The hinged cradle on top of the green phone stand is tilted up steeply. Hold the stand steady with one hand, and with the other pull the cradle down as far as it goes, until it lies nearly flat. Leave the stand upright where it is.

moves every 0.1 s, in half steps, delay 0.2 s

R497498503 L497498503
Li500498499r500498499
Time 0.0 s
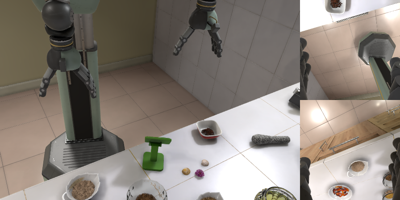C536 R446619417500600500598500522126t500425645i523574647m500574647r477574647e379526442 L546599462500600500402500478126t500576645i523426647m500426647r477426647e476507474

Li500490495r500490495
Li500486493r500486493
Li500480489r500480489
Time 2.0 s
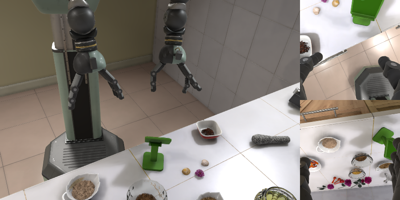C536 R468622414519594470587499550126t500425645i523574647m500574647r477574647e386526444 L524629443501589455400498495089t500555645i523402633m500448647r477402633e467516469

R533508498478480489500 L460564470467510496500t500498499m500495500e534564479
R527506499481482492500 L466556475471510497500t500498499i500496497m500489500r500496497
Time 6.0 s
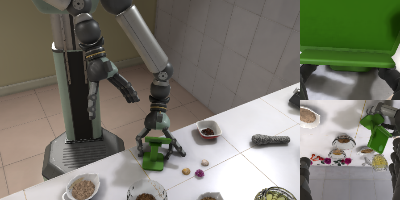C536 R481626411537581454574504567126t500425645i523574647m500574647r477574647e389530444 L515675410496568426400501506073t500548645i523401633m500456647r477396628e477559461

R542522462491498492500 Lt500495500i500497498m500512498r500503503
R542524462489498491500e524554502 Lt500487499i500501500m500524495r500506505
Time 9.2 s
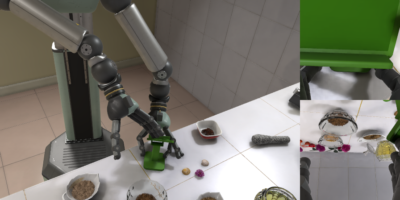C536 R501640387548566442574505567126t500425645i523576646m500574647r477574647e400557446 L516674410498567426400503505060t500543645i523421645m500465646r477406637e477558461

R498504490i500495502e502522501
R498504490e497524500
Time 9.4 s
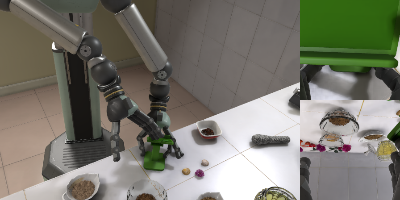C536 R501640386548566442574505567126t500425645i523576646m500574647r477574647e401557446 L516674410498567426400503505060t500543645i523421645m500465646r477406637e477558461

R498506490
R498504490
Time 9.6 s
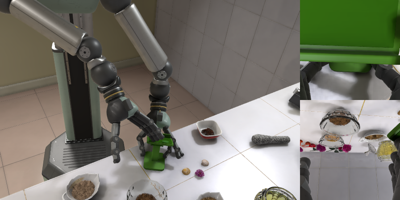C536 R501641385548566442574505567126t500425645i523575646m500574647r477574647e401559446 L516674410498567426400503505060t500543645i523421645m500465646r477406637e477558461

R498508493
R498508493i500497501
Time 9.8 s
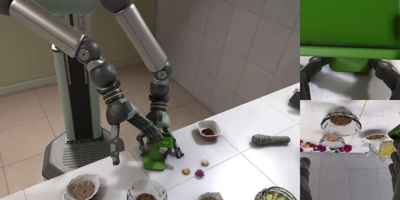C536 R501641383548566442574505567126t500425645i523574647m500574647r477574647e400561446 L516674410498567426400503505060t500543645i523421645m500466646r477407637e476558461

R499508494 Lt500478496m500530491
R498508493
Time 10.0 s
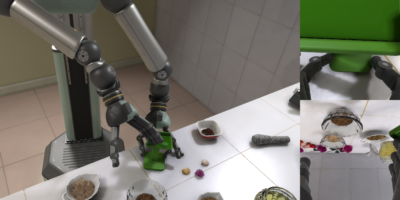C536 R501642383548566442574505567126t500425645i523573647m500574647r477574647e401561446 L516674410498567426400503505058t500542645i523421645m500466646r477407637e476558461

R497510495 Lt500479497m500531491
R498510496
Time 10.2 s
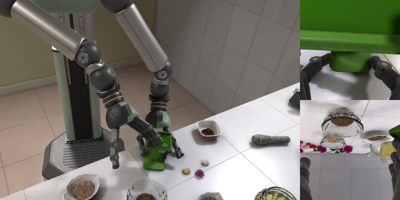C536 R501643382548566442574505567126t500425645i523573647m500574647r477574647e401562447 L516674410498567426400503505057t500541644i523421645m500466646r477407637e477558461

R498510499
R497516500i500498501
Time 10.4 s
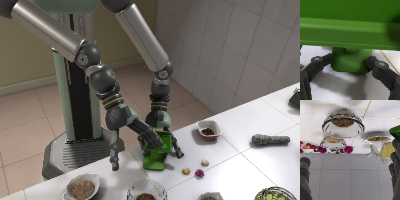C536 R501644381548566442574505567126t500425645i523573647m500574647r477574647e401563447 L516673410498567426400502505050t500536644i523421645m500468646r477407638e477558461

R499500502500500500500i500498501 L500500500500500500500
hold
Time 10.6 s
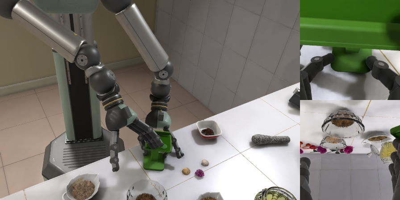C536 R501644381549566442574504567126t500425645i523574646m500574647r477574647e401563447 L516673410498567426400502505050t500535644i523421645m500468646r477407638e477558461

R499498502497500503500 L497500500
Ri500500501
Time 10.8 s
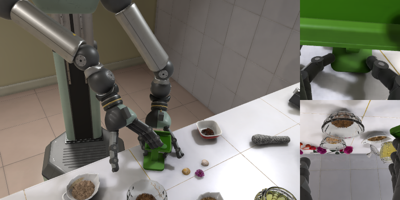C536 R501644381549566443574503567126t500424645i523573647m500574647r477574647e401564447 L517673410498567426400502505050t500536644i523421645m500469647r477408638e477558461

hold
Ri500500501
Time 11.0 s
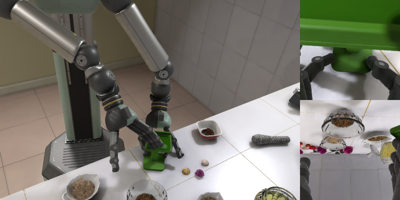C536 R501644381549566443574504567126t500424645i523573647m500574647r477574647e401563447 L517673410498567426400502505050t500536644i523421645m500469647r477408638e477557461

R498498506i500500499 Lm500527491r500499500
R495488506499500502500 L496498502t500489498i500494497m500520494r500499499
